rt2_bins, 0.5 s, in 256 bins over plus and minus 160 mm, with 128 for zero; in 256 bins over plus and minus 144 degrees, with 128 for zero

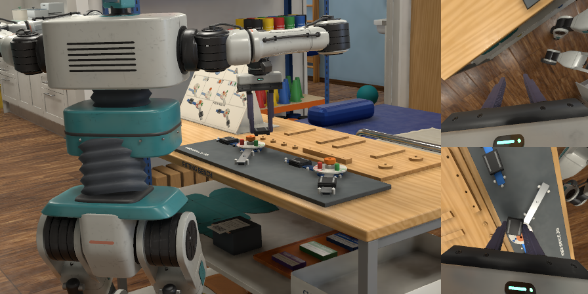R 401 -292 89, 1 -1 -100, -29 96 -1, 43. L 455 237 162, 0 0 -100, -93 -36 0, 50. Base. Camera -1529 -617 522, 94 22 -24, 22 -98 -4

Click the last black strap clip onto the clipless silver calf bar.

0 63 155 114 128 128 115 189 128 128 128 128 128 128 155 128 128 128
